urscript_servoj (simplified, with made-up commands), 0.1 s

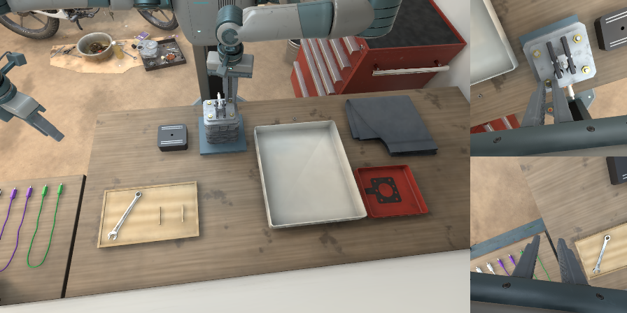R joints 126 66 -115 94 -76 97 -124, 559 -511 226, 0 0 -100, 52 85 0, 33. L joints 110 20 -94 120 -73 83 86, 445 18 184, 0 0 -100, -21 -98 0, 12. Torso joints 670. Base. Camera 973 -44 813, -43 7 -90, 12 99 2
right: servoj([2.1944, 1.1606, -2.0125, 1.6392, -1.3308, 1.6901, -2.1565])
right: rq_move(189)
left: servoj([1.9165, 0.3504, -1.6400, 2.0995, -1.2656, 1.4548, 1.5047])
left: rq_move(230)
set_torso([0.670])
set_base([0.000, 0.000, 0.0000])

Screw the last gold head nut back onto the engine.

left: servoj([1.8684, 0.3599, -1.5888, 2.0997, -1.2883, 1.5093, 1.0399])
left: rq_move(255)
